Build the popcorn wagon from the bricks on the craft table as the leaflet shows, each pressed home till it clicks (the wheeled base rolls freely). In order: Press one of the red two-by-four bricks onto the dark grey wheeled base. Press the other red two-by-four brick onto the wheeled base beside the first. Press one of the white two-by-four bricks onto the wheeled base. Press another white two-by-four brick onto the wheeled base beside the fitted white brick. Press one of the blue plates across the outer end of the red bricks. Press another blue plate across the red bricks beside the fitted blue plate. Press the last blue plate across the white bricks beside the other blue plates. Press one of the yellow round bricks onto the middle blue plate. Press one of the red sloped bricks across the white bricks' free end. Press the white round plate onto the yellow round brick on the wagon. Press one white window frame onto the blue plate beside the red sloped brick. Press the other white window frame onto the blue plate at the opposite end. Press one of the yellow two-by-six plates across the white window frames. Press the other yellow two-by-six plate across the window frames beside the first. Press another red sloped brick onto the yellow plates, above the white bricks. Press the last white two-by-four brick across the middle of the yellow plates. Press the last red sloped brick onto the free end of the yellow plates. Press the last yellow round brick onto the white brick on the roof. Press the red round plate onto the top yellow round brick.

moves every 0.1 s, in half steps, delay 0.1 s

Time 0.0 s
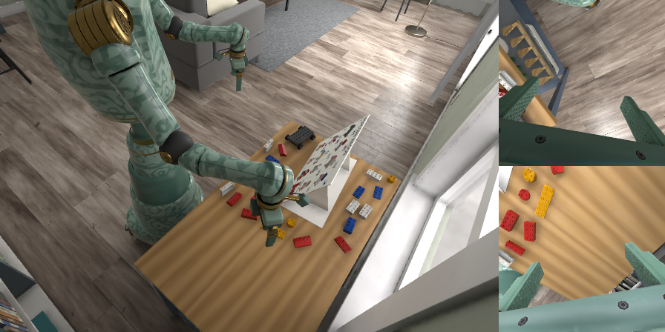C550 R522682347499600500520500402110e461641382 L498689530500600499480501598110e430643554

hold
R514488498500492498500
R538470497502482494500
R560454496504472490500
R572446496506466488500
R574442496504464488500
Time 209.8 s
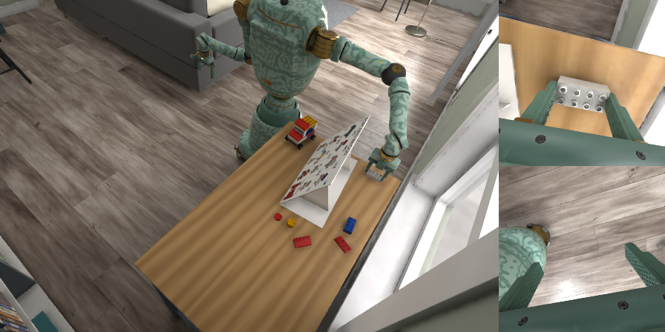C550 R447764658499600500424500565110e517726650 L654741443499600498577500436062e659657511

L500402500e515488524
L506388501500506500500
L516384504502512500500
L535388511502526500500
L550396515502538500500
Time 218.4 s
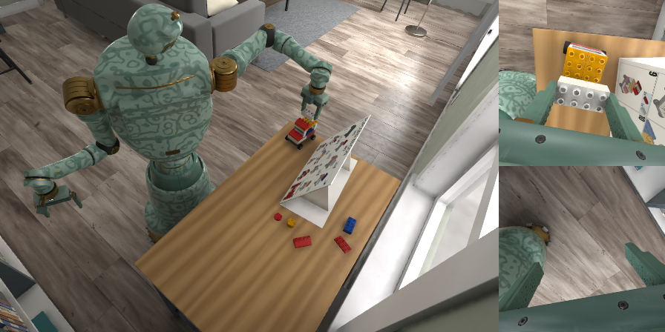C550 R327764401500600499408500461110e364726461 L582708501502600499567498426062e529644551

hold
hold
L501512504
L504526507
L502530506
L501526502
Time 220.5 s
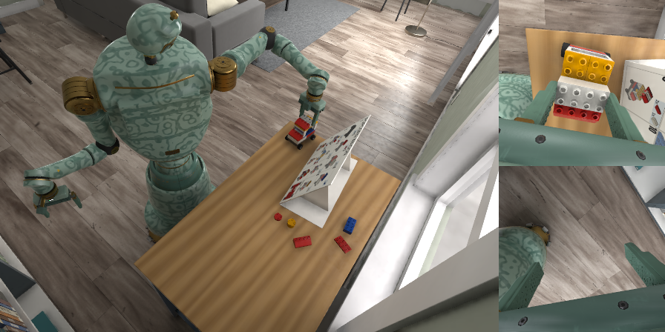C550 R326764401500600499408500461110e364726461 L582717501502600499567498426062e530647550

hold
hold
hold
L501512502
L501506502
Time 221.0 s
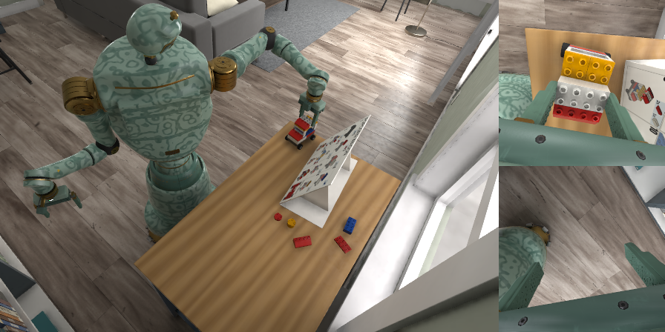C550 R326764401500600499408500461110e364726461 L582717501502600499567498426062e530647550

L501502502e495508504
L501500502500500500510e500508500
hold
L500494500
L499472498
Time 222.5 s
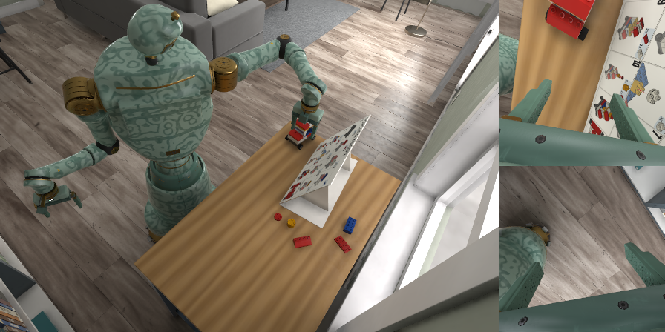C550 R326764401500600499408500461110e364727461 L570703467502600499583498444078e547648534

L456490380500476500500
L458490379500476500500
L457490382498476501500
L457490382497476499500
L457488382497476499500
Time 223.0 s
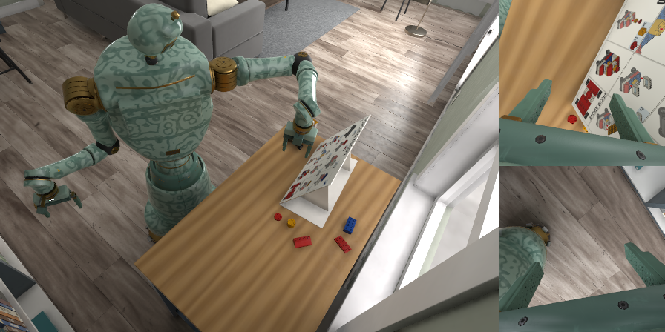C550 R327764401500600499408499461110e364726461 L557700432501600499594499466078e562650505

L458488379497476499500
L458490379497476499500
L457490383500476500500e487496376
L462490390497478499500
L469492411497482499500
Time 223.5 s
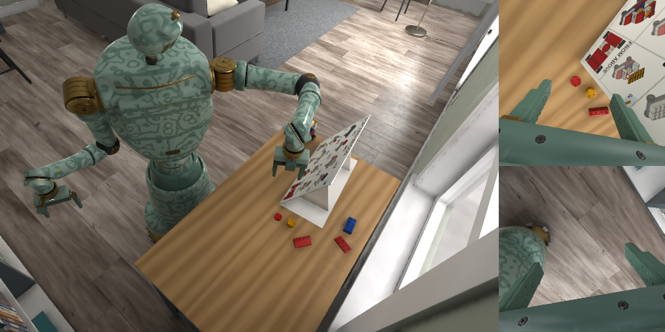C550 R327764401500600499408499461110e364726461 L545697401501600500599499487078e563651471

L479494437497488499500
L490496470
L499500490498498501500
hold
hold
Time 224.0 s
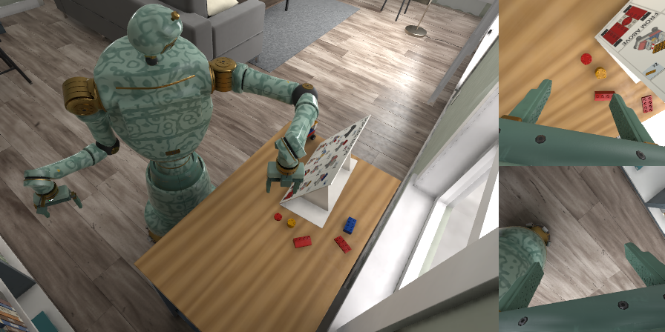C550 R326764401500600499408500461110e364727461 L540696387502600499600498497078e559651457

L501498502
hold
hold
L501498502
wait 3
R500504500 L500504500
R499518503e502518499 L500520500e503530495
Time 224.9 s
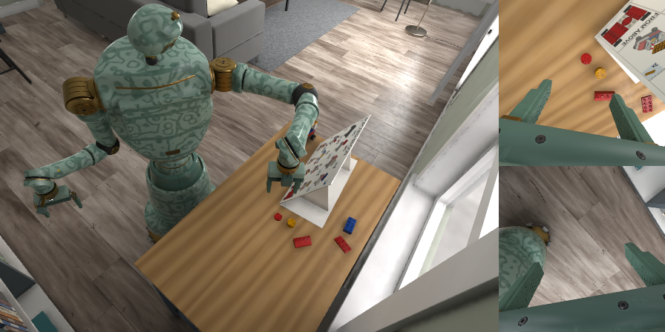C550 R326764401500600499408500461110e364727461 L540696387501600499600499497078e559651457

R499536503e502534499 L500538500502500499500e506556492
R500546500e505544496 L500550500e510568491
R500544500e507542496 L499544498e508562493
R500536500500500500500e503538497 L499532503e509554495
R502520499e501524497 L499514503498500501500e506534498
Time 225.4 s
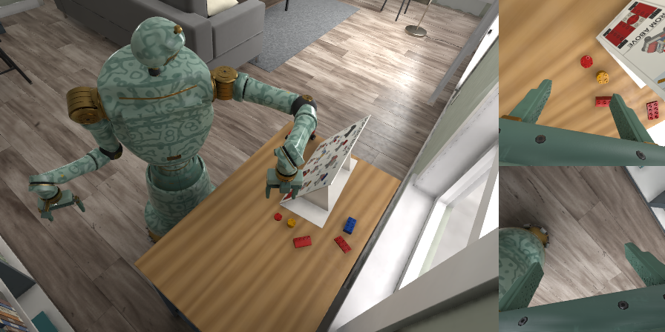C550 R326773401500600500408500461110e365734460 L540705387501600500600499497078e561663455

Le503514501
hold
L499500503
hold
hold
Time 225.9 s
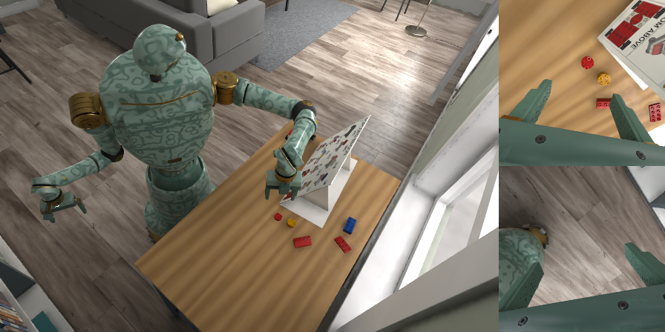C550 R327775401500600500408500461110e366737460 L540707387501600499600499497078e561668455

L504508486500498500500
L512520467500494500500
L522538444500490500500
L531552429499486498500
L544560422497484499500
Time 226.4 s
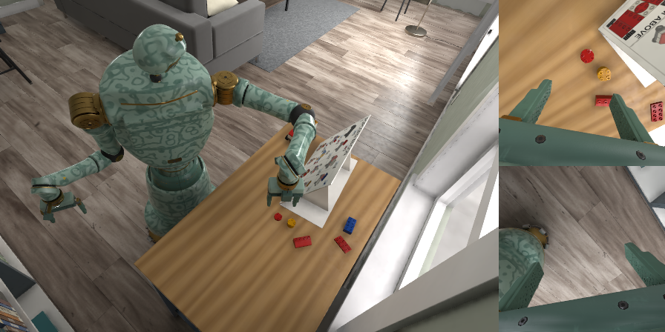C550 R327776401500600500408500461110e366737460 L542711381501600499600499501078e559669451

L555562423497482499500
L569560440498482501500
L577556460497484499500
L568546478497488499500
L549536488497492499500
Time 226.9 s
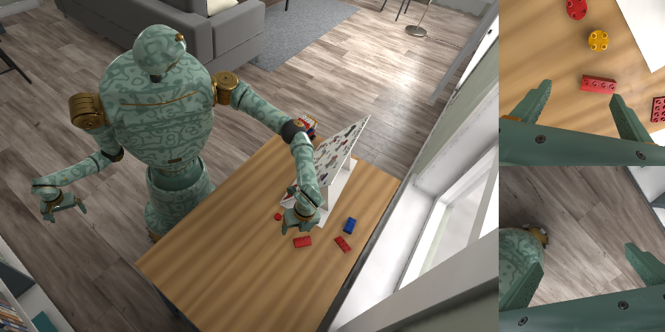C550 R327776401500600500408500461110e366737460 L557727364500600500599500516078e551675437

L527526493
L511516496
hold
hold
hold
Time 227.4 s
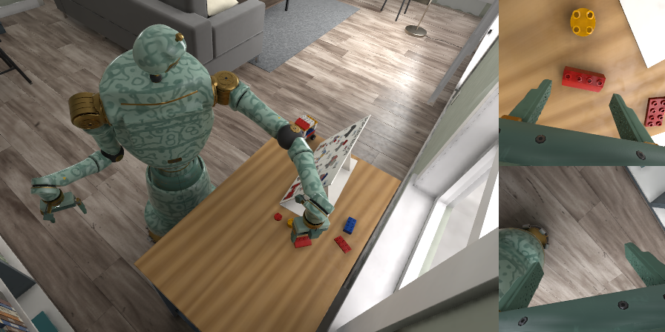C550 R327776401500600500408500461110e366737460 L564733362500600499598500520078e548677434

hold
L501518504498498501500
L502536506499498503500
L503544503
L501542502
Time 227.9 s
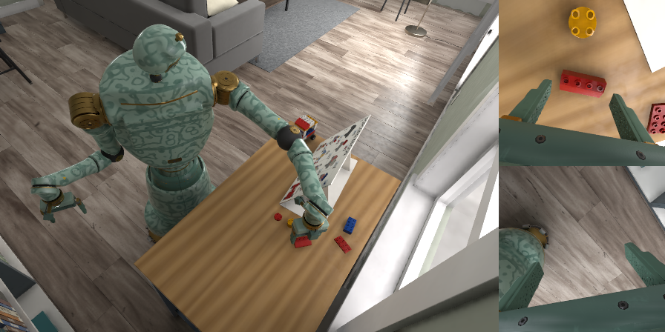C550 R327776401500600500408500461110e366737460 L565738363499600498598501521078e548680434

L498530501
L501518502499500498460
L500506500500500500460
L500502500500500500460
L500500500500500500490
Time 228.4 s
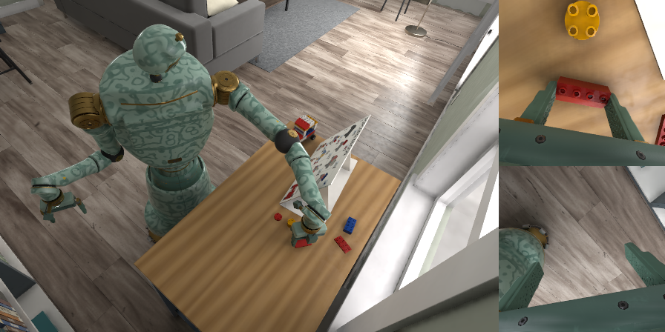C550 R327776401500600500408500461110e366737460 L565744362499600498598501521063e546683434

L499496503500502500490
L495476504500504500490
L483456506500510500500
R498498501 L447456513500532500500
L409468524500554500500
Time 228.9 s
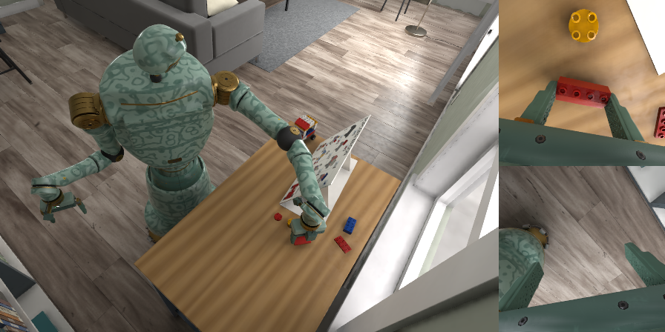C550 R327776401500600500408500461110e366737460 L562738363500600498599501515063e548681435

L389480532501566502500
L387480533503570501500
L392480538503572501500
R500500500 L406478541503572501500
L422480551503572501500
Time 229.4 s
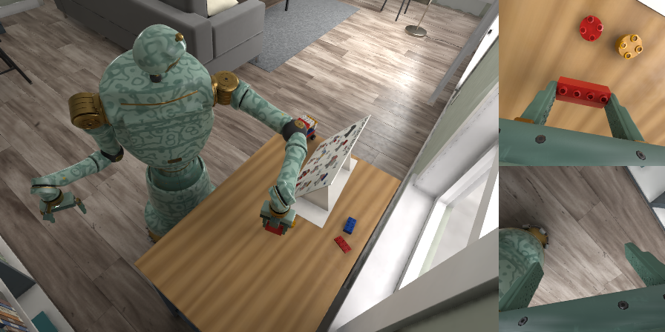C550 R326775401500600500408500461110e365737460 L535732371501600497590498456063e554679443

L441480557503572501500
L460480564501572502500
L478480573501572502500
L497478581503572501500
L514478588503572501500
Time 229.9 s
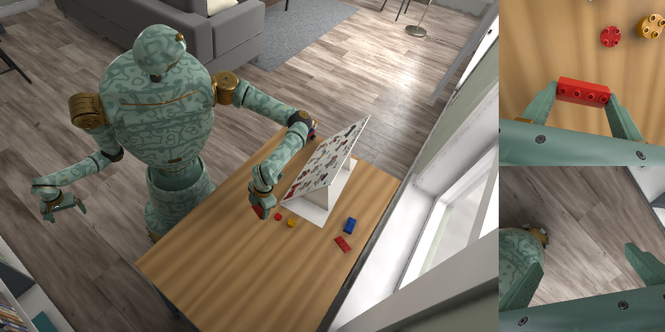C550 R326776401500600500408500461110e365737460 L524727388500600497545497411063e559675451

L533478594503572501500
L546478601503572501500
L553478605503570501500
L558478605501570502500
L560478605500572500500
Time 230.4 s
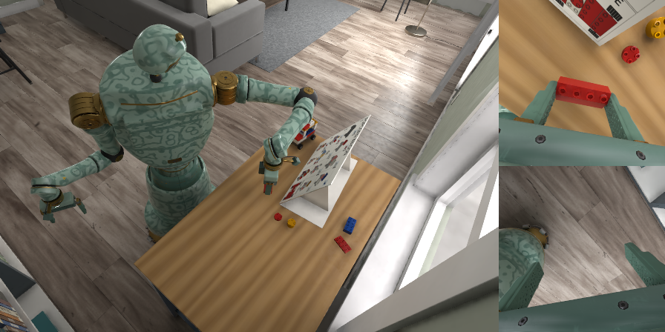C550 R326776401500600500408500461110e365737460 L534722413500600498482497402063e566668476

L560478605500572500500
L558478605502572499500
L558478605500572500500
L560480605500572500500
L560480605500570500500e441480610
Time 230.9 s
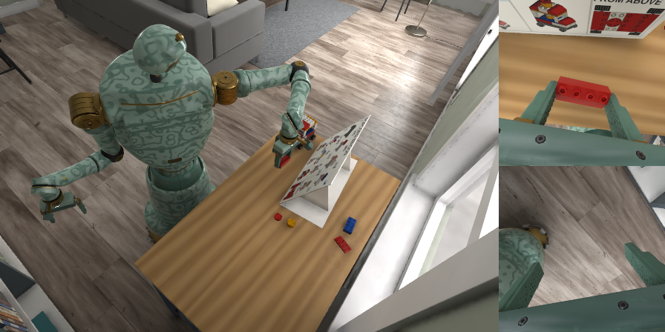C550 R326775401500600500408500461110e365737460 L548717437500600497431498428063e560661510

L560478606500570500500e435476597
L560478606500570500500e432474588
L560478605500572500500e433468572
L560480605500572500500e434466562
L560478605500572500500e438464550
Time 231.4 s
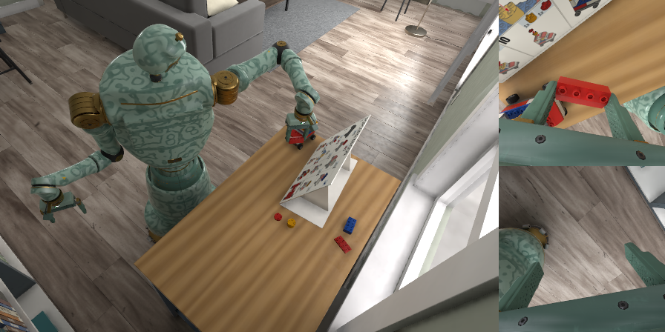C550 R326776401500600500408500461110e365737460 L565711467499600497400499490063e543654535

L560478606499570498500e442464540
L560478606499570498500e451464529
L560480605499570498500e460466519
L557482601500570500500e470472512
L552490594500566500500
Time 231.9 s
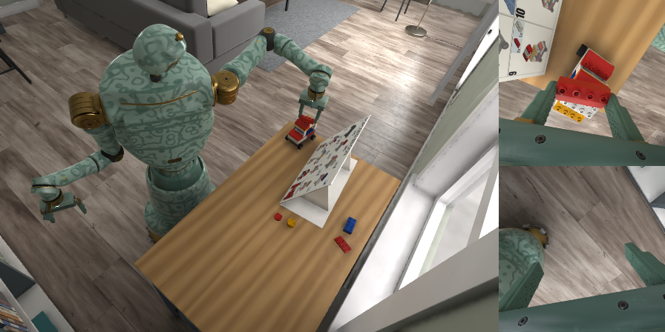C550 R326775401500600500408500461110e366737460 L581706494499600497414501551063e529645545

L539512567499546498500
L521532537501526497500
L509528514502512499500
hold
hold
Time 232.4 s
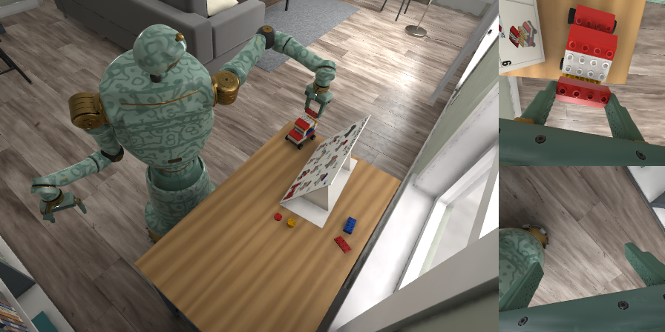C550 R327775401500600500408500461110e365737460 L588710506499600498433501574063e527643546

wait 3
L499500498
hold
hold
L498500501
hold
L501502502
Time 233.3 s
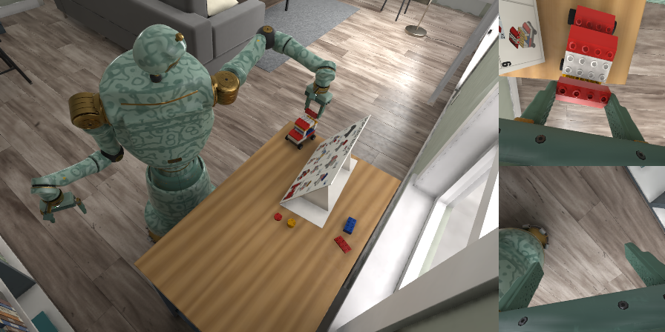C550 R326775401500600500408500461110e365737460 L588710506499600498433501574063e527643546

L503514503501500497500
L503524503501500496500
L501528502501500496500
L498524501
L497518499
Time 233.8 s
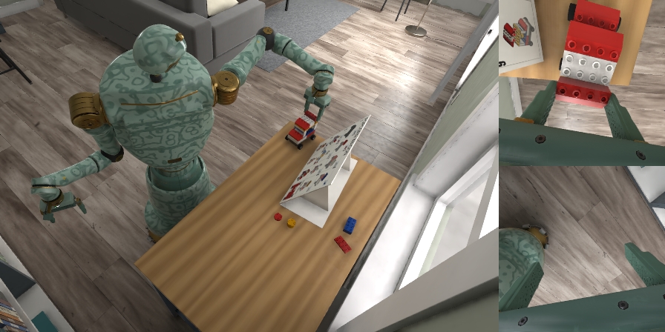C550 R326775401500600500408500461110e365737460 L588715507501600499433502574063e527645546

L499514498
L497508499
L497504499e499510503
L498502501
hold
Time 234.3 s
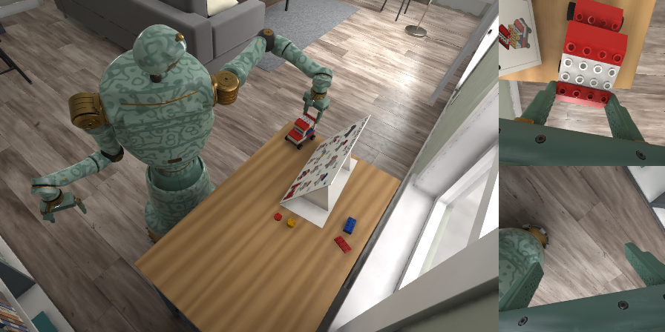C550 R326776401500600500408500461110e365737460 L588718506502600499433502574063e528647546

hold
L502502499
L502504499
L501506502
L501512502
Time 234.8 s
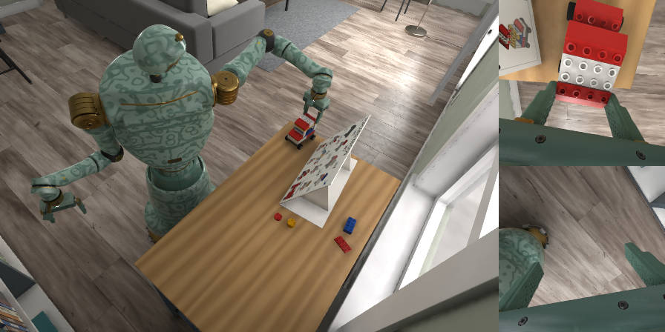C550 R326776401500600500408500461110e365738460 L588718506502600499433502574063e528647546

L501518502
L500522500
L500524500
hold
L501520502
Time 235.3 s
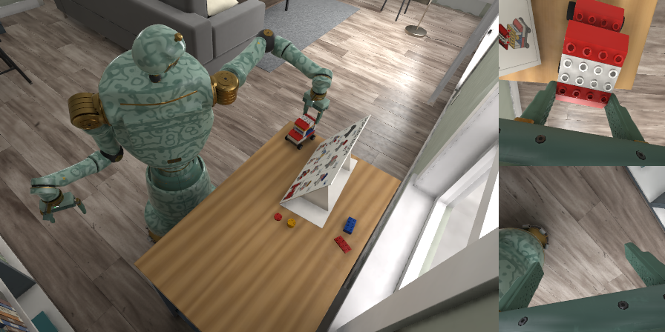C550 R326776401500600500408500461110e365738460 L588719506502600499433502574063e528648546

hold
hold
hold
L501514502
L501508502
L501504502
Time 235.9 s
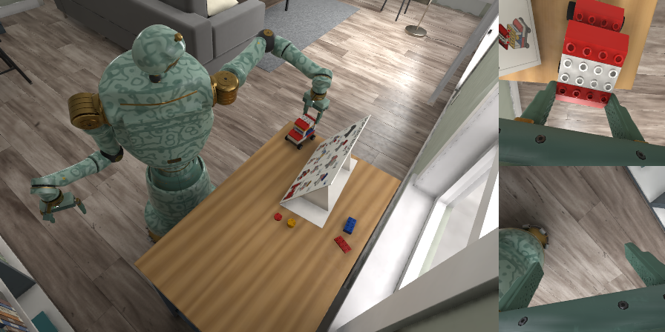C550 R326776401500600500408500461110e365738460 L588719506502600499433502574063e528648546

L500502500500500500510
L500500500500500500509
L500500500
hold
L498494501
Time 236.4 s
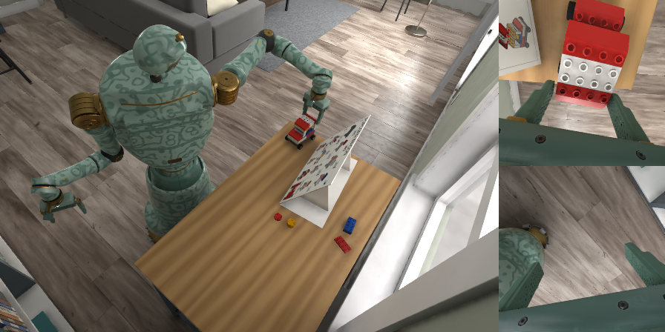C550 R326775401500600500408500461110e365738460 L588719506502600499433502574072e528647546

L500472500
L496450493
L478450459500498500500e499484498
L457466421500496500474e509496495
L443490397500496500500e523506486
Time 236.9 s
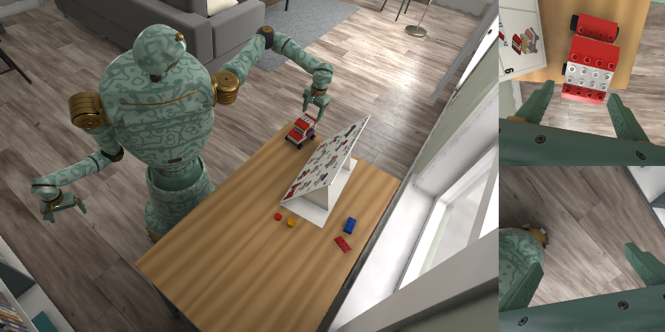C550 R326775401500600500408500461110e365737460 L585710501502600499432502574072e527644546

L437508386501494502500e539514477
L435516380500494500500e551522469
L433518381500494500500e560524459
L434516383498494501500e569528446
L433516381498494501500e575530433
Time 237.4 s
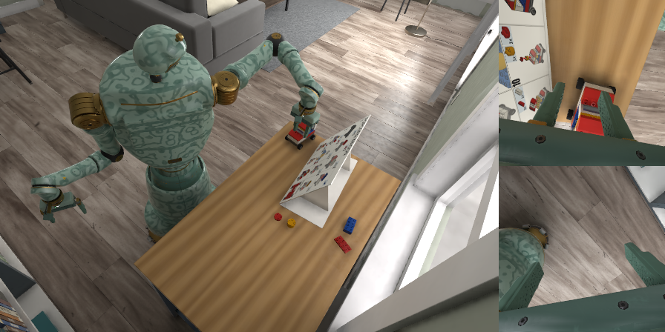C550 R326775401500600500408500461110e365738460 L568712471502600500428502570046e537648539

L435516380498494501500e578534417
L435518380500494500500e579540400
L435516380500494500500
L434516383498494501500
L434516383497494499500
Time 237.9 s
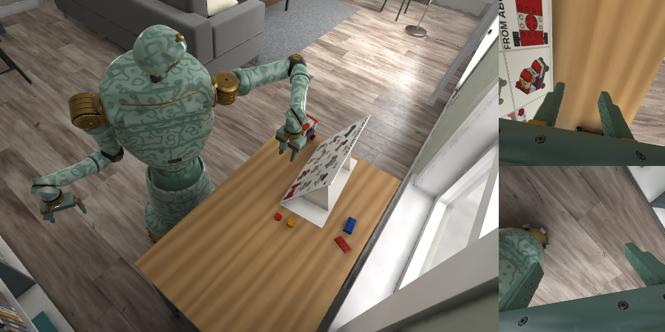C550 R327775401500600500408500461110e365738460 L551717440502600500425502566046e557657516

L436516382497494499500
L437518380500494500500e521550352
L443518378500494500500e506538353
L455518376497494499500e490534360
L473520374497494499500e479528372
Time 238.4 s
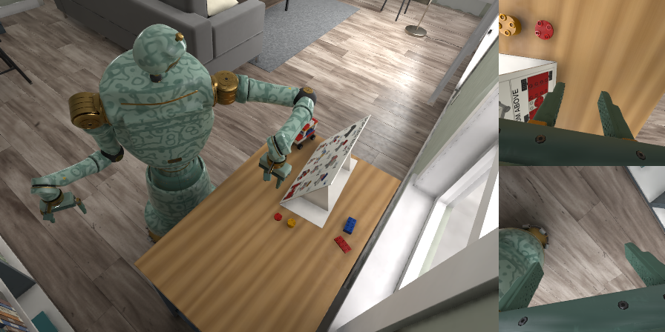C550 R326776401500600500408500461110e365737460 L535721409501600500421501561046e566669479

L511520381497494499500
L554522394497492499500
L591520418497492499500
L605522440497494499500
L584530466
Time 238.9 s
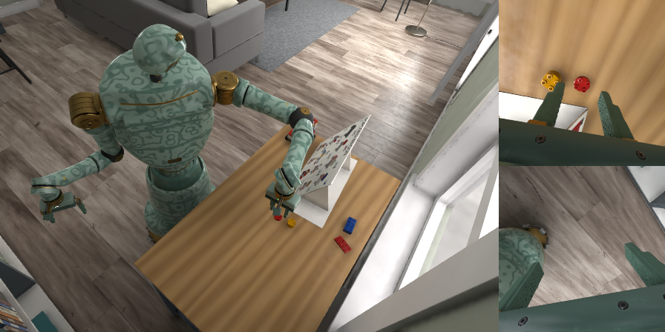C550 R326775401500600500408500461110e366737460 L545726382501600500417501555046e560674454

L552540485
L525532494
L512516498
hold
L503502503
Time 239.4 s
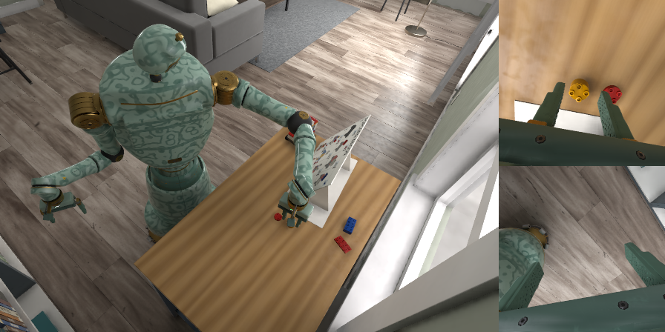C550 R326775401500600500408500461110e366737460 L554733378502600499416502555046e559676451

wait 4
L501498502
hold
hold
hold
L504512507499498503500
L509528514499498504500
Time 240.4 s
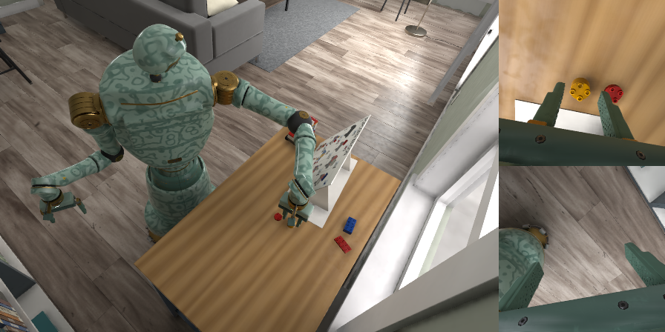C550 R326775401500600500408500461110e366737460 L554733378502600499416502555046e559676452

L509538514
L504538507
L501530502
L498518501498500501460
L498506501498500501460
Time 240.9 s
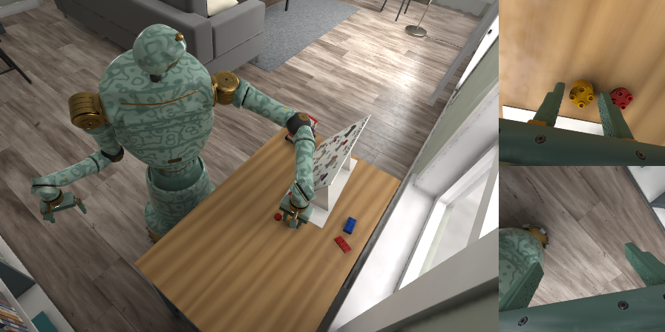C550 R326776401500600500408500461110e366737460 L556742380500600499416501554046e559680454

L501500502500500500463
hold
L500496500
L498474501
L500444500
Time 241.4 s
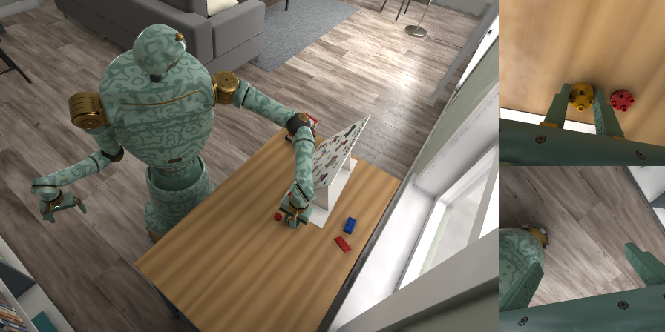C550 R326775401500600500408500461110e366737460 L556742381500600498416501554030e559680454

L500408500
L500386500
L499372498
L499366498
L501366502
